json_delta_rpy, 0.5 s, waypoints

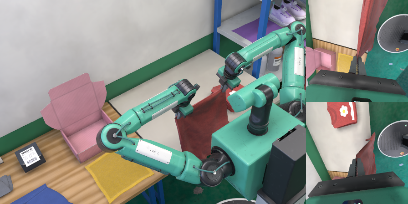R 387 -138 1110, 30 0 -96, -96 -1 -30, 4. L 387 143 1110, 28 0 -96, -96 0 -28, 3. Base. Camera -503 780 2243, 63 -36 -69, -57 -82 -9

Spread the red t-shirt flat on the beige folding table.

{"right": {"position": {"x": 63.0, "y": -14.1, "z": -21.1}, "rotation": {"roll": -0.1, "pitch": 2.1, "yaw": 0.0}, "grip": 0.00}, "left": {"position": {"x": 62.8, "y": -14.0, "z": -22.2}, "rotation": {"roll": 0.0, "pitch": 1.9, "yaw": 0.0}, "grip": 0.01}, "base": {"forward": -0.1, "left": 0.1, "turn_left": 0.0}}
